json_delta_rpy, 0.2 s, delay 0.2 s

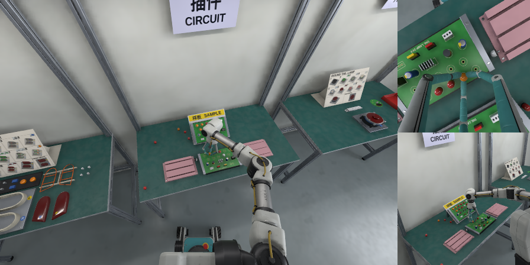R 660 -83 800, -15 7 -99, 71 71 -6, 13, tips 0 -13 199, 11 6 199, -11 6 198. Base. Camera 77 -5 1881, 58 0 -81, 0 -100 0

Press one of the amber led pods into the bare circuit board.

{"arm": {"position": {"x": 0.1, "y": -0.4, "z": 1.6}, "rotation": {"roll": 0.3, "pitch": 1.5, "yaw": 0.0}, "grip": 0.26}}
